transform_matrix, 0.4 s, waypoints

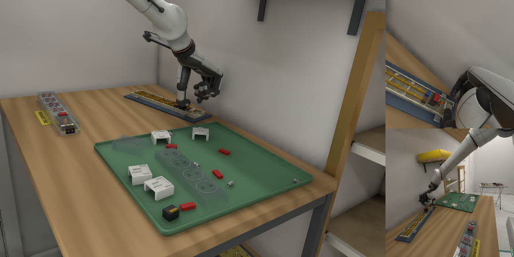R 747 53 39, 1 1 -100, 98 22 1, 17, tips 24 39 155, 24 94 157, 9 62 105, -14 58 91, -31 56 83. Camera 207 -762 365, 51 77 -38, 85 -53 8
matrix: -0.222 0.975 0.007 0.747 0.975 0.222 0.012 0.053 0.010 0.009 -1.000 0.039; gripper: 0.017; thumb: 0.024 0.039 0.155; index: 0.024 0.094 0.157; middle: 0.009 0.062 0.105; ring: -0.014 0.058 0.091; little: -0.031 0.056 0.083

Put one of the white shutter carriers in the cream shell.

matrix: -0.218 0.976 0.006 0.744 0.976 0.218 0.007 0.050 0.005 0.008 -1.000 0.039; gripper: 0.018; thumb: 0.024 0.038 0.155; index: 0.024 0.095 0.156; ring: -0.014 0.057 0.094; little: -0.030 0.055 0.085
